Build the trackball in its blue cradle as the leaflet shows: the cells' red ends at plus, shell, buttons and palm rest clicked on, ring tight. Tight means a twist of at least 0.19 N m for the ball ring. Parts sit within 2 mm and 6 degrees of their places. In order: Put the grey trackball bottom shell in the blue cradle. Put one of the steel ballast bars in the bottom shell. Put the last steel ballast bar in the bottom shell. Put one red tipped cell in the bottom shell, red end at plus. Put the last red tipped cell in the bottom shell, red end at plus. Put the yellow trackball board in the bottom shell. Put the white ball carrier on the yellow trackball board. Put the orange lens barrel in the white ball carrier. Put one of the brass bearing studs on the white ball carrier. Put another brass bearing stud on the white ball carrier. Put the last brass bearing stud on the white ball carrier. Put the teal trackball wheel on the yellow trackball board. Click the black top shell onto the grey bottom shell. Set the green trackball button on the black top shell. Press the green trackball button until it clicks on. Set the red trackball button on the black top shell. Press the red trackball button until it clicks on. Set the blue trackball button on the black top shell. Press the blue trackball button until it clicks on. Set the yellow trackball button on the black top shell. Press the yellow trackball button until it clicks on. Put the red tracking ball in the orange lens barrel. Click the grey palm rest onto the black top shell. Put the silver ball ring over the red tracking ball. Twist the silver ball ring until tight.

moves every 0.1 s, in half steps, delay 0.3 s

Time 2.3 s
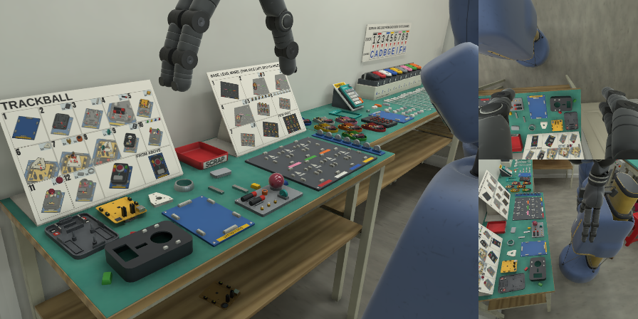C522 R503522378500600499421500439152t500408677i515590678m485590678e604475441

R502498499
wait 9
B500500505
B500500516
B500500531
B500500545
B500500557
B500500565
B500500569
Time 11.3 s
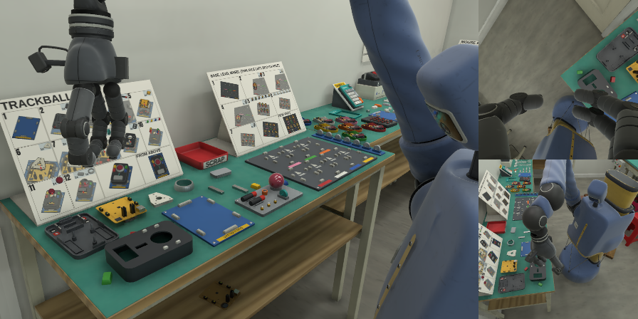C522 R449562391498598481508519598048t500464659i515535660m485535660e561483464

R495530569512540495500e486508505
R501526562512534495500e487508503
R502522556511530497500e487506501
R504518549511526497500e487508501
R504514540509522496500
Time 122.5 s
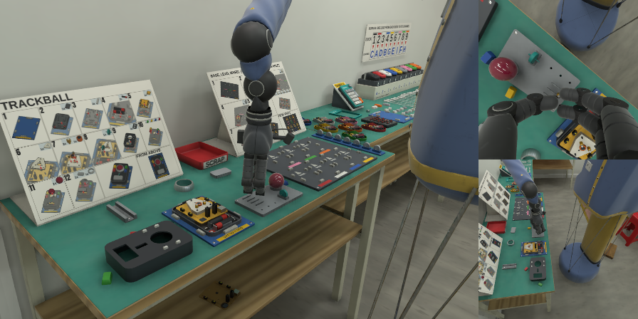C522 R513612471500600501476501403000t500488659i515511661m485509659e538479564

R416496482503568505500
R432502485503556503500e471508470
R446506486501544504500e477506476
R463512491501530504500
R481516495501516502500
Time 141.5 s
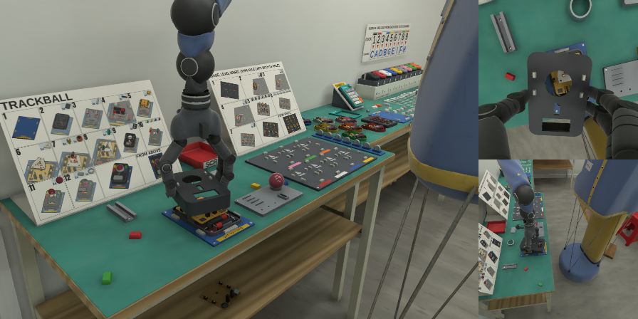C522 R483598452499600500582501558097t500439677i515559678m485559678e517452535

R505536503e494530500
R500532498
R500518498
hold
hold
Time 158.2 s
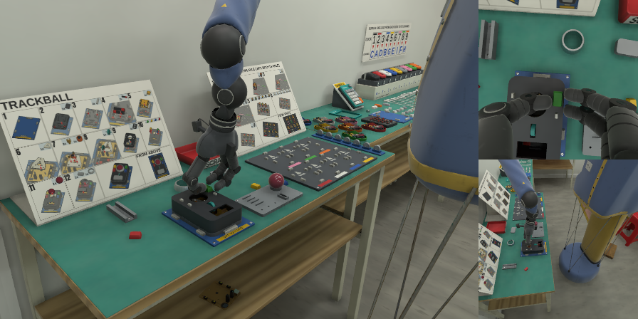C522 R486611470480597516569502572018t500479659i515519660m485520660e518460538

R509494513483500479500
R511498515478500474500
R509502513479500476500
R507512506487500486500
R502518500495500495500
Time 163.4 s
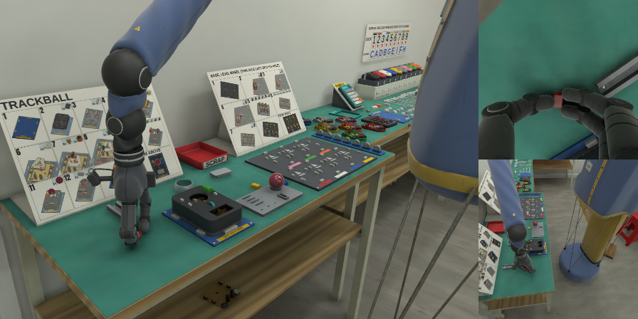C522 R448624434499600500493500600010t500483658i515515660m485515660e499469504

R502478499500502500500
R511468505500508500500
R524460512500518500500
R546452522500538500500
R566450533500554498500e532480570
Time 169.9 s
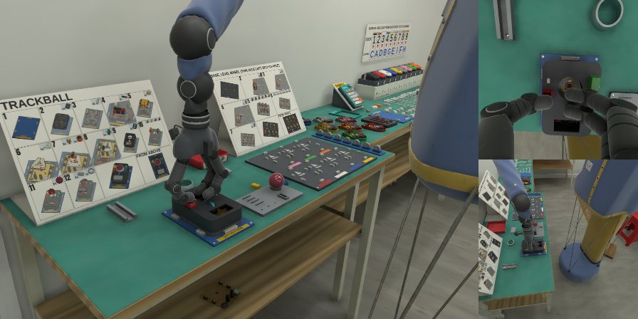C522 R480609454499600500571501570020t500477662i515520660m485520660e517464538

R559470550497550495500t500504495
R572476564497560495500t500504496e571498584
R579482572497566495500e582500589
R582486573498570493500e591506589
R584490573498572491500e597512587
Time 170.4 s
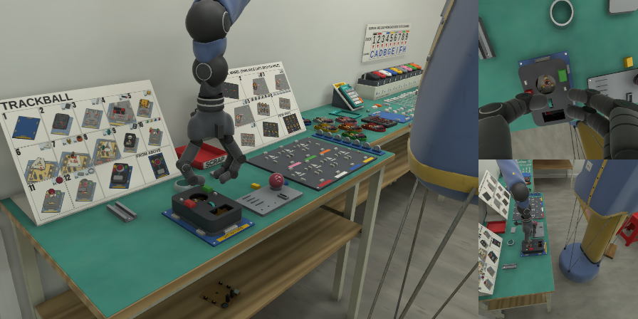C522 R491602463501600498589500545029t500472659i515524660m485524660e525462548

R584498573499572489500e604516587
R584502573499572489500e609518582
R584510573501570490500e609520573
R584518573501568490500e613526566
R579528570501566490500e613532560
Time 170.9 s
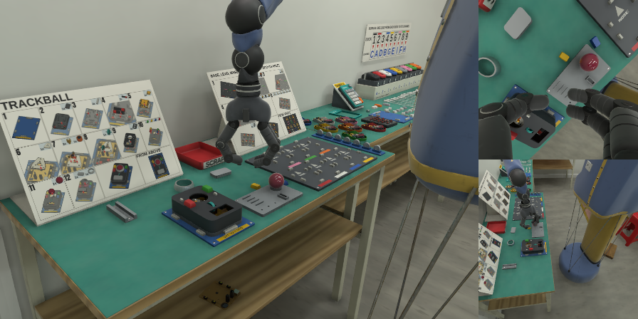C522 R516600486504600493596494472028t500473658i515524660m485524660e557464576

R572540566501562490500e605536550
R557550552500550492500e593556540
R541558535501534494500e571578529
R524554521503520497500
R511542507500508498500
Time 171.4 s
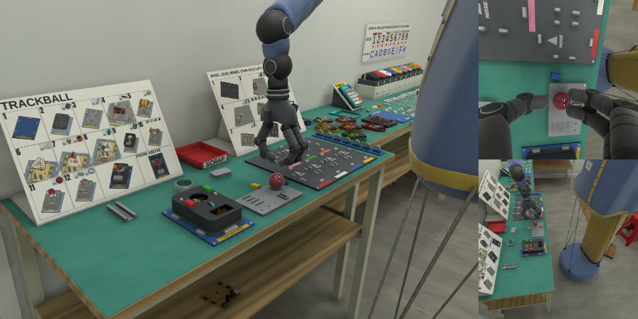C522 R536610505507599489563487424028t500473658i515524660m485524660e586474591

R504524499
R502506499502500500500
hold
hold
hold
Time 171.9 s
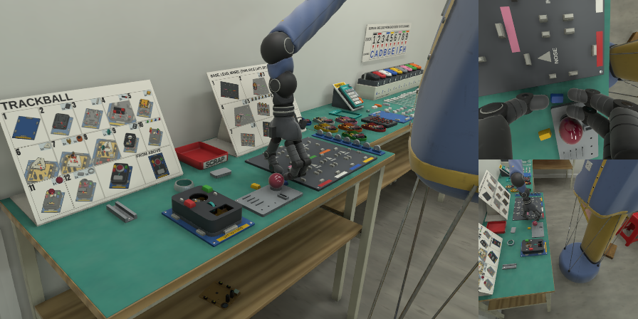C522 R539620508508599488555486418028t500473658i515524660m485524660e590483593

R501502496
R501506496
R501512496
R500516498
R500510498
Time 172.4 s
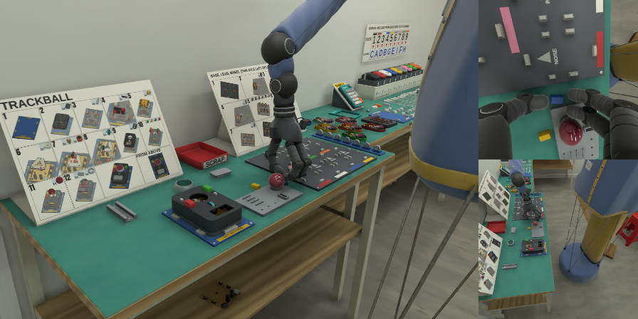C522 R539620508508599489555487418028t500473658i515524660m485524660e590484593

hold
hold
Rt500505500i500495500m500495500
hold
Ri500495500m500495500
Rt500503500i500496500m500496500
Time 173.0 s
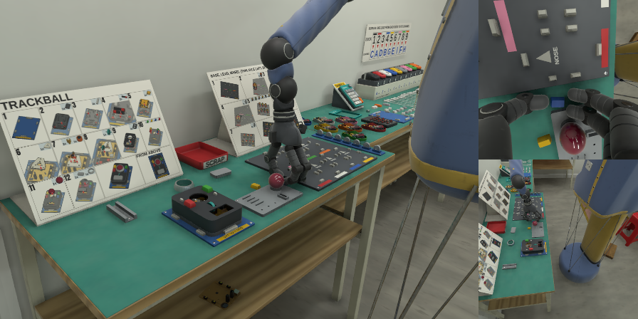C522 R539623508508599489555487418028t500474658i515524660m485524660e589486593

Rt500503500i500497500m500497500
Rt500503500
Rt500500499i500499499m500498499
Rt500501498i500498499m500496498
Rt500503497i500497498m500495497
hold
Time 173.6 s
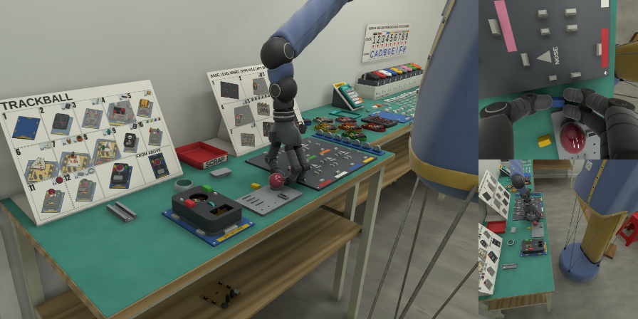C522 R539623508508599489555487418016t500479659i515517660m485519661e589486593

Rt500505498i500497499m500494497
Rm500494498
hold
hold
R498498501500490500500t500503499i500500501
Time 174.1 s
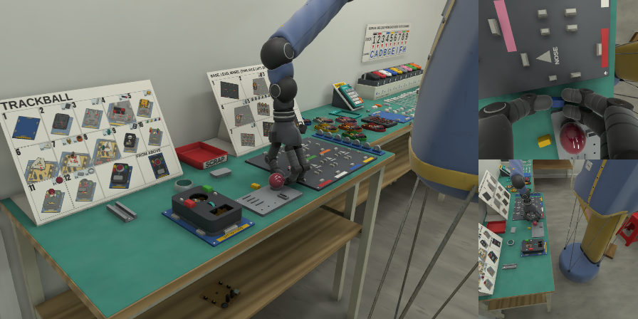C522 R539623508508599489555487418014t500479658i515514658m485518660e589486593

R490498506502478500500
R485498511501468502500i500501501
R484498513501464502500t500502499m500495498
R487498511501464502500i500501500
R485498511501464502500i500501500m500496498
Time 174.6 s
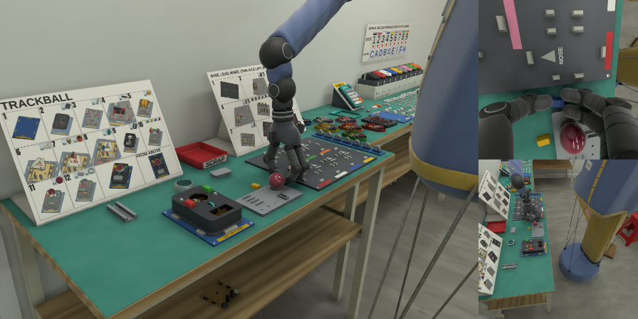C522 R538623509509599490564487425014t500479659i515513659m485518661e588485592

R484498513502464500500t500501499
R484498513502464500500i500501500
R485498511502464500500
R485498511502464500500t500502499
R485498511502464500500t500503499m500496498e480488491
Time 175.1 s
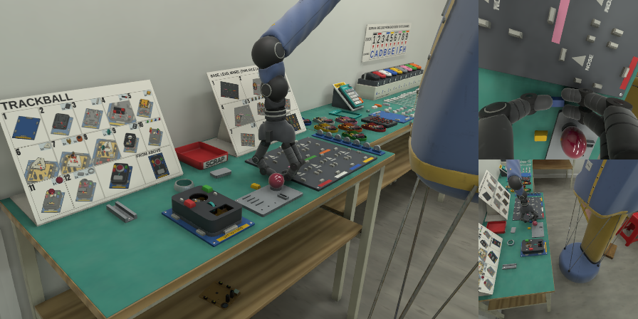C522 R534623513510599494585488448014t500479659i515514659m485518661e584483591

R485498511502464500500i500499500
R485498511502464500500t500504499m500495498e489504495
R484498513500464498500m500494498e500522502
R485498511500464498500i500499500e498520501
R486498513500464498500
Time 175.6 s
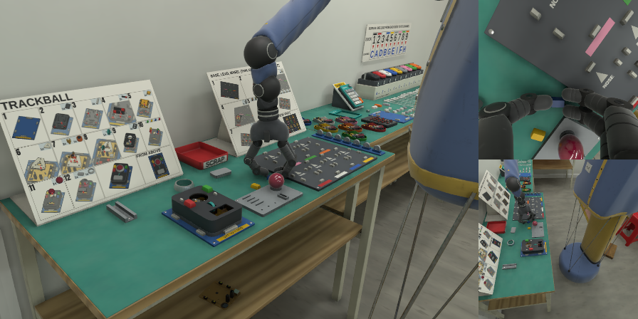C522 R529623517511599499598489484014t500479659i515514659m485518660e578481589

R484498513500464498500t500503499
R485498511500466498500t500502499m500494498
R485498509502470499500i500501500
R490498506502476500500t500501499m500496498
R495498503500488500500t500501500i500501500m500499499
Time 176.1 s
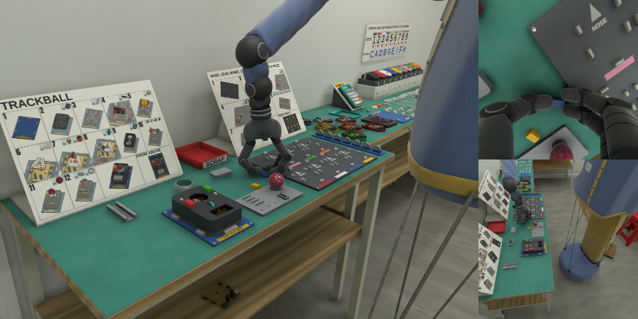C522 R525623521513599502598487515013t500480659i515513659m485519661e576483588

Rt500499500m500501500
Rt500498500i500502500m500503500
Rt500496500i500503500m500504500
R501498496i500507500m500504499
Ri500507501
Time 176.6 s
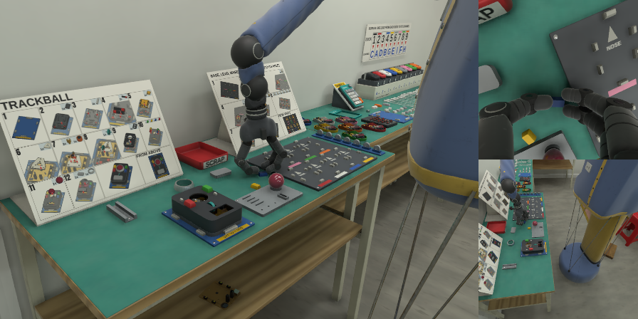C522 R523623523513599505594486532015t500479659i515514659m485519661e574482587

Rm500501499
hold
hold
hold
R500488498
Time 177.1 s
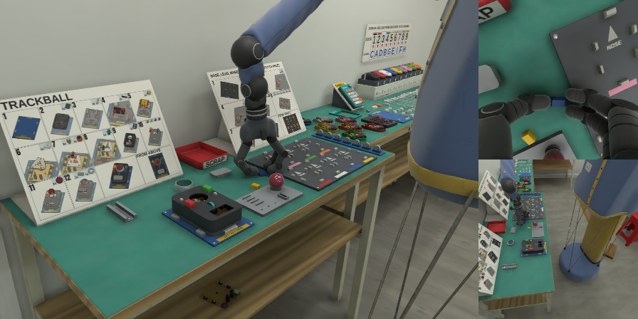C522 R523623523513599505594486532024t500476659i515522660m485523660e574482587

R500478498t500502500
R501472496501510502500i500499500m500499500
R501472496503526503500t500501500e513488505
R501474496505546505500e517492506
R501480494506564508500e524502510
R503486495506574508500e530508514
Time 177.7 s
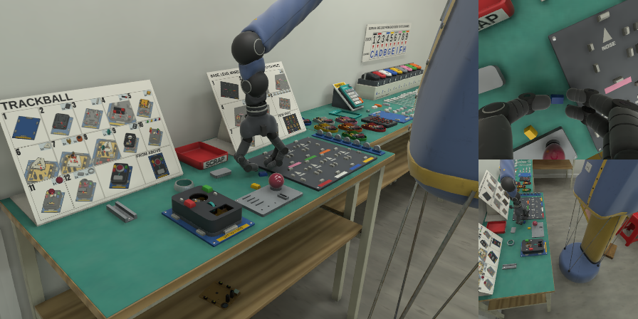C522 R523619522512599505596487526022t500477659i515522660m485522660e575479588

R503492495504578507500e528512511
R503496495504578507500
R503498495502578509500
R501502494502578509500
R503508495502578507500e522518510
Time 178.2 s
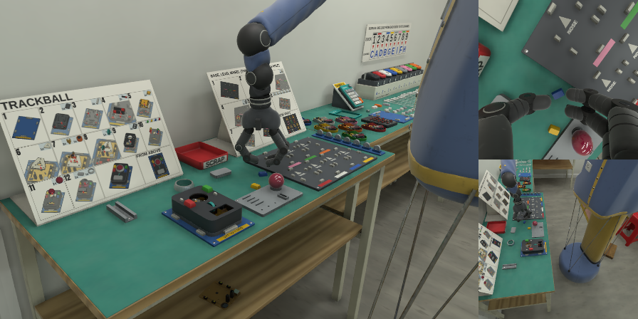C522 R523615522507600503592495462022t500477659i515521660m485522660e582481590

R503512497500570506500e523516508
R501514496499556506500e521516505
R503518495499538504500
R501516496500522502500
R500510498
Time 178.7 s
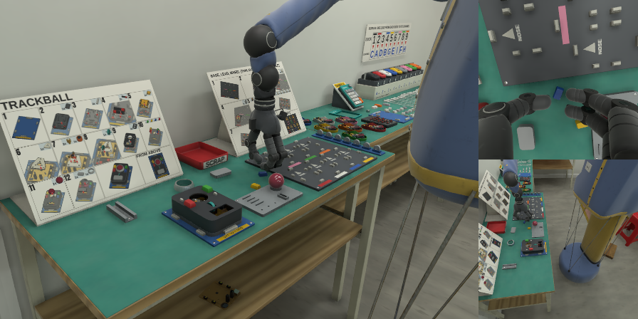C522 R524618521502600501546500411022t500477659i515521660m485522660e587485592

hold
hold
hold
R501500496500506500500
R500506498500510500500
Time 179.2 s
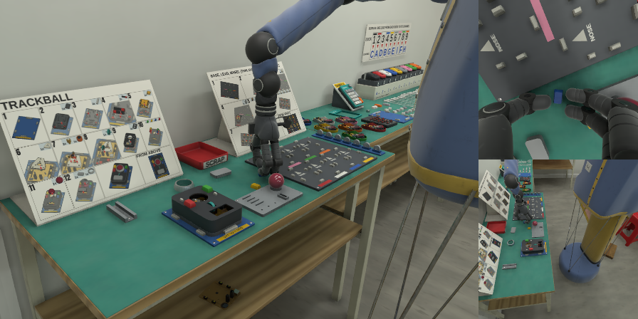C522 R524621521501600500533500406022t500477659i515521660m485522660e588487592

R500512498
R500514498
R500508498
R500502498
hold
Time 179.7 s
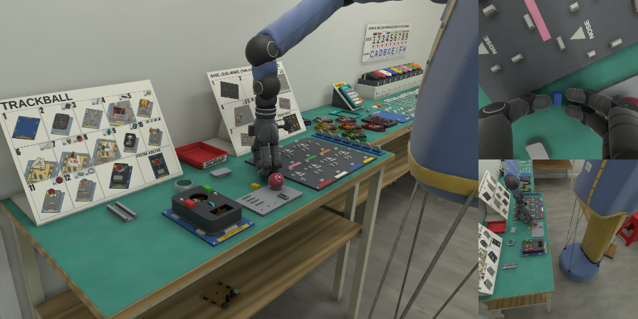C522 R524624521501600500529500404022t500477659i515521660m485522660e588489592

Rt500504500i500496500m500496500
Ri500495500m500495500
Rt500504500i500495500m500495500
Rt500503500i500495500m500495500
Rt500503500i500495500m500495500
Rt500503500i500495500m500495500
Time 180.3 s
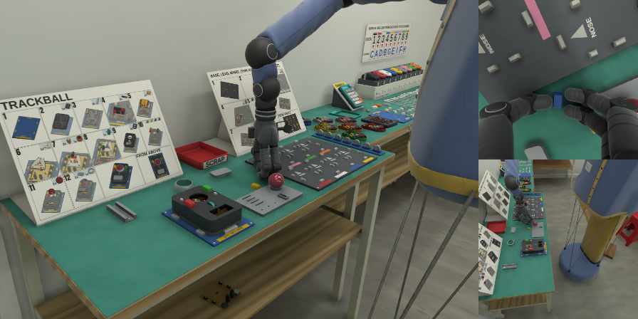C522 R524624521501600500529500404015t500480659i515518660m485518660e588490592

Rt500500499i500500499m500499499
Rt500502497i500498498m500498498
Rt500505496i500497497m500497497
Ri500496498
Rt500506498i500495498m500495498
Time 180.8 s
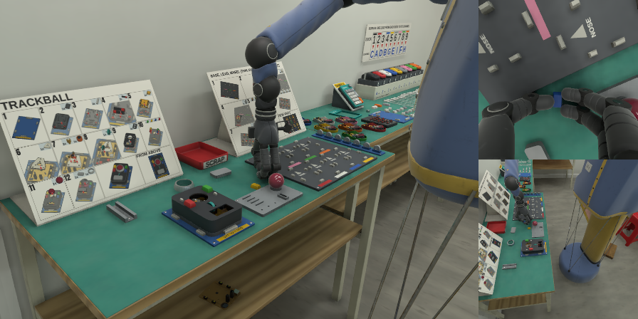C522 R524624521501600500529500404010t500482658i515514660m485514660e588490592

hold
hold
hold
R500488498
R499478496502498500500
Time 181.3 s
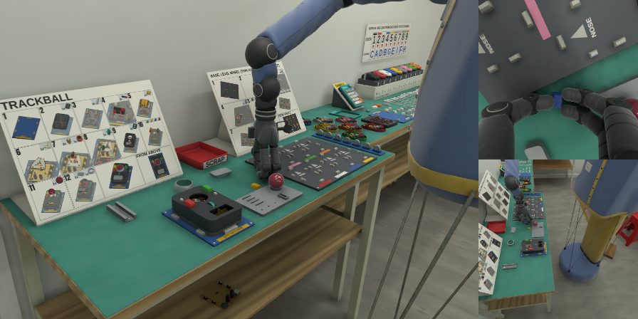C522 R524624521501600500529500404010t500482659i515515660m485515660e588490592

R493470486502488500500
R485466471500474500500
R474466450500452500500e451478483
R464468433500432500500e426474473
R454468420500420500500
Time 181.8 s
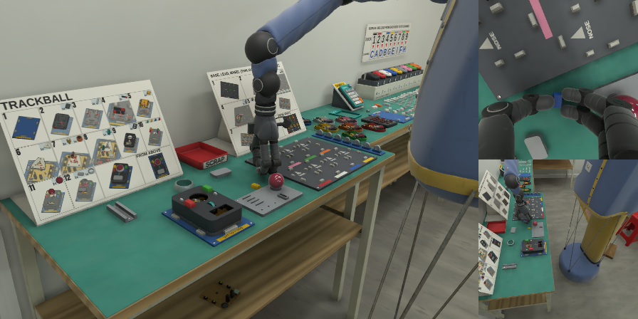C522 R522619518500600501538501408010t500482659i515515660m485515660e585487591

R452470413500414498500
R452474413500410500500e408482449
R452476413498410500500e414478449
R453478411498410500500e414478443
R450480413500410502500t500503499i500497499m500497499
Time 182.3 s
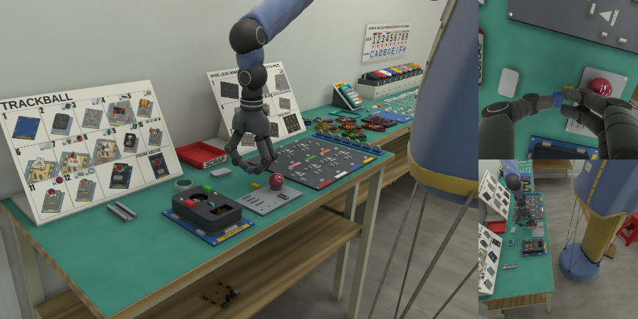C522 R511612499500600501588500452010t500482659i515515660m485515660e565482583

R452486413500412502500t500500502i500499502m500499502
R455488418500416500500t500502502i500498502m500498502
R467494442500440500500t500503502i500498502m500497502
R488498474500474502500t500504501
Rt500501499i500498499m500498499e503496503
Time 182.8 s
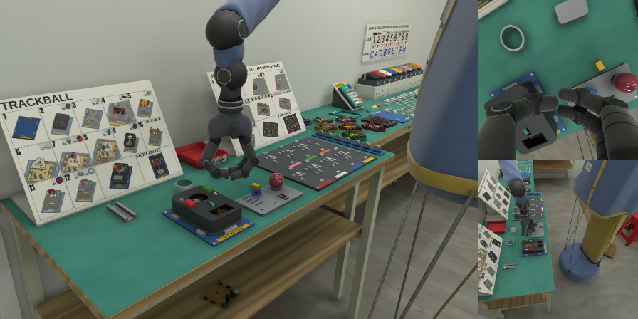C522 R497607476500600501594500534000t500488657i515509659m485509659e541476566

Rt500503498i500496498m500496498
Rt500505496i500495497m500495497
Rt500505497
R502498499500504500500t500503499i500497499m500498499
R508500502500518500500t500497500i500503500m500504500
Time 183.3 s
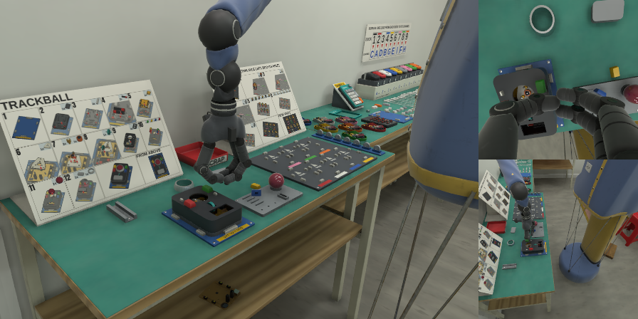C522 R495607471499600500585501552000t500492657i515505659m485505659e534474559

R515502506500536500500t500490502i500511501m500511501
R522504510500556500500t500487503i500512501m500512501
R528506513500572500500t500490501i500511501m500511501e522520520
R531506516502580499500
R533506515500582498500
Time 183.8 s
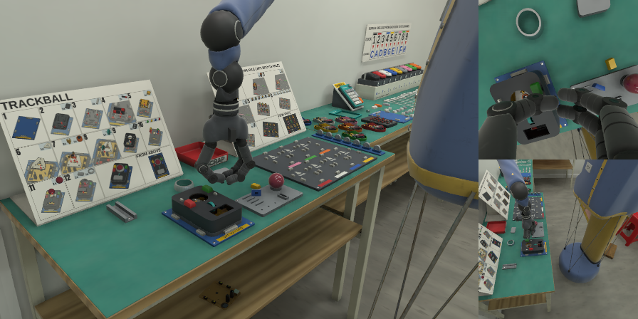C522 R497608472499600500594501534002t500486658i515511659m485511659e535476561

R535510515500584500500
R533508517502586500500
R533508517502586500500e529518524
R533510515500584500500e533518525
R533510515500584498500e533520525
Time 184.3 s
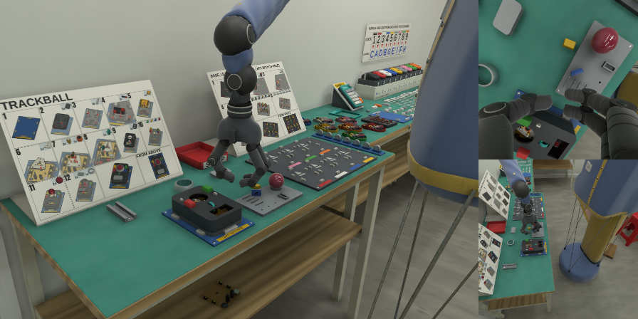C522 R505610477500600500591500458018t500479658i515519660m485520660e542482567

R531512516500580498500e533524523
R526512513500572500500e532522521
R524514510500558500500e529522518
R517510506500540500500
R510508502500522500500
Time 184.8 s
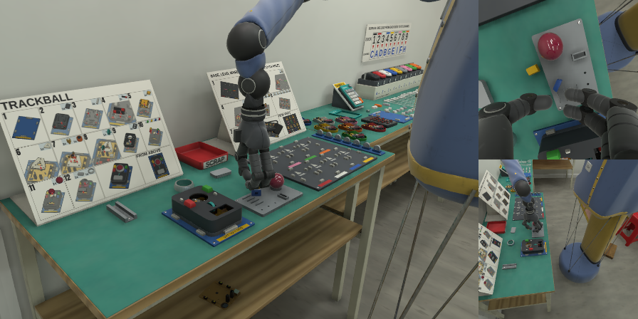C522 R514614482500600500534500406018t500479658i515519660m485520660e550487573

R504504499500510500500
R500500498
hold
hold
R500502498502498499500
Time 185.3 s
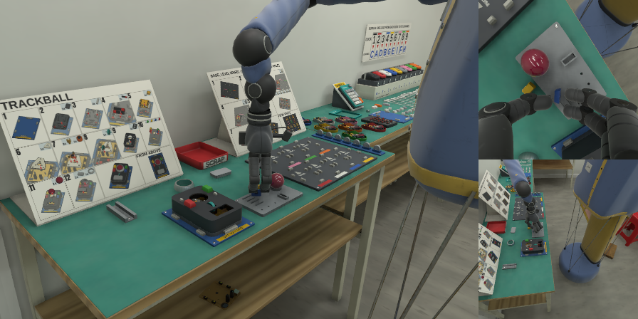C522 R517617484500600500507500400018t500479658i515519660m485520660e554491576

R500506498
R500514498
R500518498
R502510499
hold
R501498496
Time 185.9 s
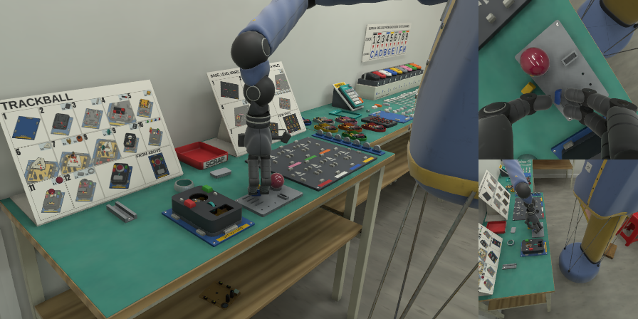C522 R517619484501600501508501400018t500479658i515519660m485520660e553492575

Rt500505500i500496500m500496500
Rt500506500i500495500m500495500
Rm500495500
Rt500504500i500495500m500495500
Rt500503500i500495500m500495500
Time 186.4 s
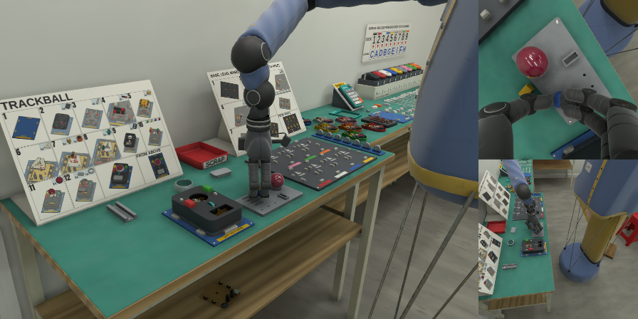C522 R517620484501600501508501400016t500480658i515519660m485519660e553494575

Rt500503500i500495500m500495500
Rt500499500i500500499m500499500
Rt500501498i500499498m500498498
Rt500502498
Rt500504498i500498499
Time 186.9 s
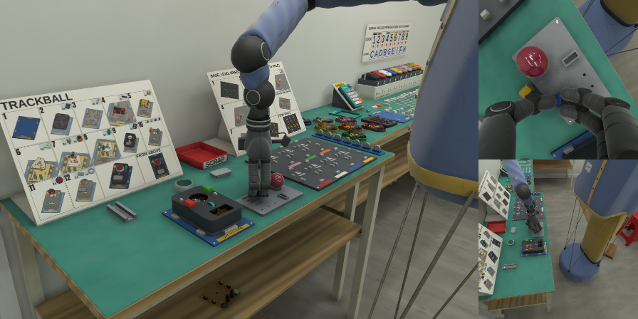C522 R517620484501600501508501400004t500485659i515512661m485512661e553494575

Rt500503499m500498499
R500498498
hold
hold
R500494498
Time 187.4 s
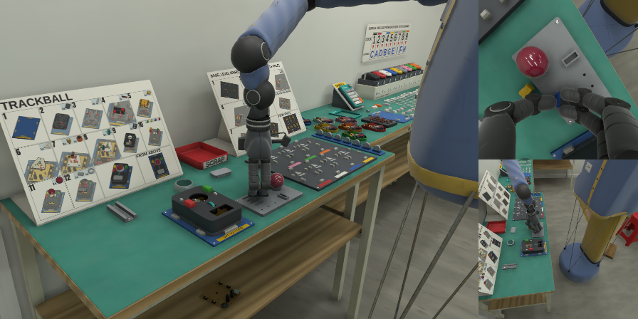C522 R517620484501600501508501400004t500486658i515512659m485512660e553494575

R498488500
R486486505500502500500
R470488511500506500500
R456492518500518500500e503492503
R451498522502528500500e503494505
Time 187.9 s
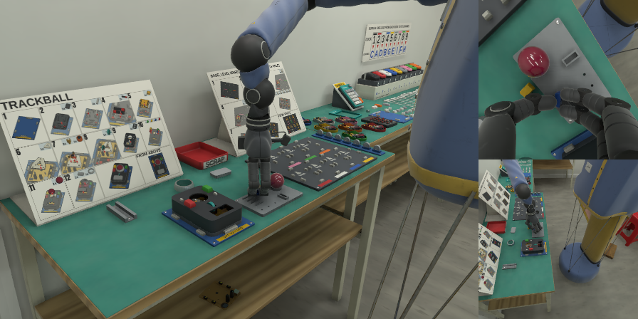C522 R516619484501600500508500400004t500486658i515512659m485512660e554493576

R451502522501528502500e502502500
R456506520500524502500e504508501
R467510514500514500500e500506500
R481512510e502512500
R491508502e502510500
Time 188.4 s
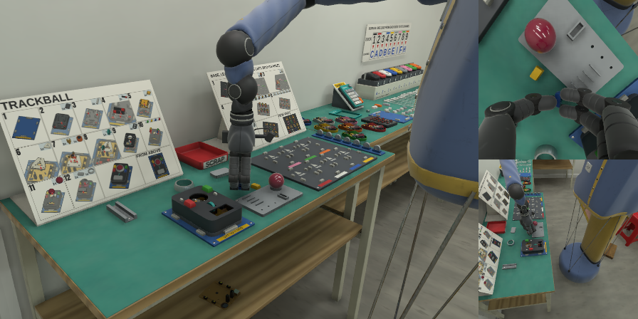C522 R504619490501600500488501401004t500486658i515512659m485512660e553492575

R499502498
hold
R500496498
R500498498
R500502498500502502500
